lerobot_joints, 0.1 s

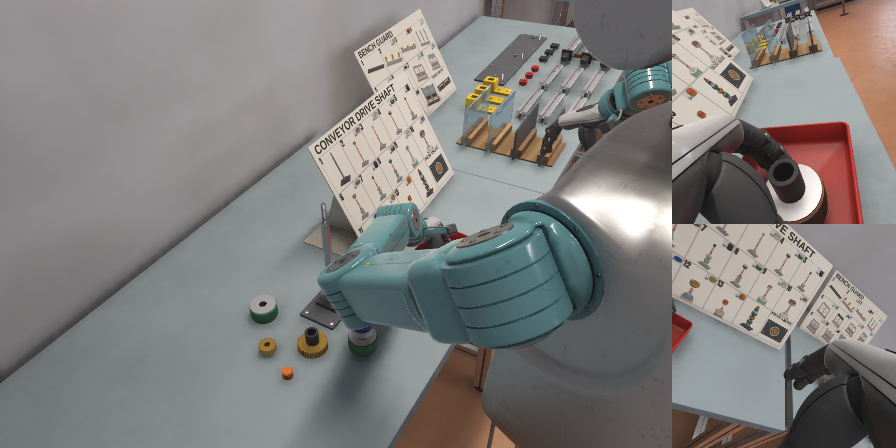R joints 51 86 -59 134 47 -60 59, 404 -338 213, 0 0 -100, 100 0 0, 96, tips 15 -12 123, 21 106 124, 4 106 125. L joints 56 6 -79 60 71 -35 11, 484 -93 25, -27 -30 -92, -76 65 1, 66, tips 15 -5 125, 24 -86 126, 6 -87 126. Torso joints 352. Base. Camera -194 554 844, 69 -39 -61, -54 -84 -6
{"right_j1.pos": 50.9, "right_j2.pos": 86.2, "right_j3.pos": -59.2, "right_j4.pos": 134.4, "right_j5.pos": 47.3, "right_j6.pos": -59.7, "right_j7.pos": 58.8, "right_grip.pos": 100, "right_thumb_x.pos": 15.0, "right_thumb_y.pos": -12.0, "right_thumb_z.pos": 123.1, "right_index_x.pos": 21.2, "right_index_y.pos": 105.6, "right_index_z.pos": 124.3, "right_middle_x.pos": 4.1, "right_middle_y.pos": 106.3, "right_middle_z.pos": 125.3, "left_j1.pos": 56.3, "left_j2.pos": 6.4, "left_j3.pos": -79.3, "left_j4.pos": 59.6, "left_j5.pos": 70.7, "left_j6.pos": -35.1, "left_j7.pos": 11.0, "left_grip.pos": 69, "left_thumb_x.pos": 15.5, "left_thumb_y.pos": -5.4, "left_thumb_z.pos": 124.6, "left_index_x.pos": 24.0, "left_index_y.pos": -86.2, "left_index_z.pos": 125.9, "left_middle_x.pos": 6.4, "left_middle_y.pos": -87.1, "left_middle_z.pos": 125.8, "t1.pos": 352.1, "forward.pos": 0.0, "left.pos": 0.0, "turn_left.pos": 0.0}

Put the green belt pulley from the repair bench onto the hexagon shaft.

{"right_j1.pos": 50.9, "right_j2.pos": 86.2, "right_j3.pos": -59.2, "right_j4.pos": 134.5, "right_j5.pos": 47.3, "right_j6.pos": -59.7, "right_j7.pos": 58.9, "right_grip.pos": 100, "right_thumb_x.pos": 15.0, "right_thumb_y.pos": -12.0, "right_thumb_z.pos": 123.1, "right_index_x.pos": 21.2, "right_index_y.pos": 105.6, "right_index_z.pos": 124.3, "right_middle_x.pos": 4.0, "right_middle_y.pos": 106.3, "right_middle_z.pos": 125.3, "left_j1.pos": 57.1, "left_j2.pos": 7.3, "left_j3.pos": -79.2, "left_j4.pos": 62.0, "left_j5.pos": 69.5, "left_j6.pos": -36.2, "left_j7.pos": 13.3, "left_grip.pos": 70, "left_thumb_x.pos": 15.5, "left_thumb_y.pos": -5.7, "left_thumb_z.pos": 124.6, "left_index_x.pos": 23.9, "left_index_y.pos": -87.9, "left_index_z.pos": 125.9, "left_middle_x.pos": 6.4, "left_middle_y.pos": -88.7, "left_middle_z.pos": 125.9, "t1.pos": 352.1, "forward.pos": 0.0, "left.pos": 0.0, "turn_left.pos": 0.0}
